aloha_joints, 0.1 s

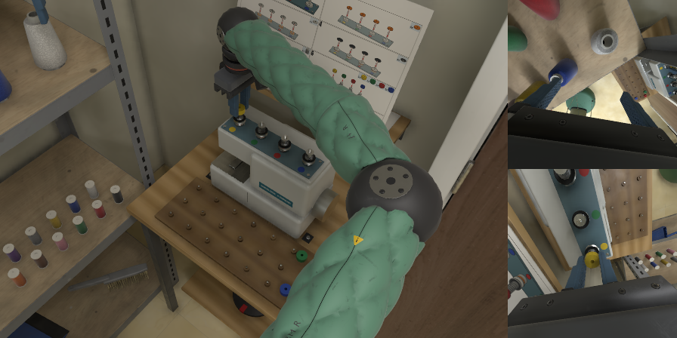R joints 107 42 -114 70 106 -83 160, 962 -408 972, 0 0 -100, -70 71 0, 25. L joints 120 14 -104 65 -62 97 -131, 901 -9 1260, 0 0 -100, 0 -100 0, 110. Torso joints 584. Camera 178 -373 1715, 63 -6 -78, -7 -100 2
[2.099, 0.252, -1.812, 1.129, -1.076, 1.696, -2.293, 1.00, 1.862, 0.733, -1.981, 1.220, 1.844, -1.440, 2.791, 0.22, 0.584]

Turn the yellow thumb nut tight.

[2.099, 0.252, -1.812, 1.129, -1.076, 1.696, -2.293, 1.00, 1.863, 0.732, -1.981, 1.218, 1.844, -1.440, 2.796, 0.36, 0.584]
